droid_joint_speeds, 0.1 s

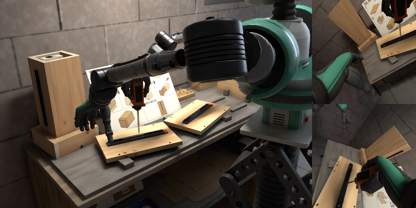R joints 90 14 -89 97 59 -62 44, 459 143 1058, 7 -1 -100, 70 71 4, 36, tips 4 18 123, 22 67 125, 5 71 126, -12 75 122, -28 82 110. L joints 34 111 -47 122 98 -34 2, 395 399 1039, -1 -1 -100, -97 26 1, 96, tips 15 12 123, 21 -106 124, 4 -106 125, -13 -107 122, -28 -104 102. Torso joints 340. Base. Camera -207 944 1454, 54 -75 -38, -82 -58 -3

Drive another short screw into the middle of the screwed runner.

[-0.04, -0.06, -0.01, -0.06, -0.02, 0.04, -0.01, 0.78, 0.000, 0.000, 0.000, 0.000, 0.000, 0.000, 0.000, 0.000, 0.000, 0.000, 0.000, 0.000, 0.000, 0.000, 0.000, 0.00, 0.00, 0.00, -0.01, 0.01, 0.00, -0.01, 0.00, 0.000, 0.000, 0.000, 0.000, 0.000, 0.000, 0.000, 0.000, 0.000, 0.000, 0.000, 0.000, 0.000, 0.000, 0.000, -0.001, 0.000, 0.000, 0.00]
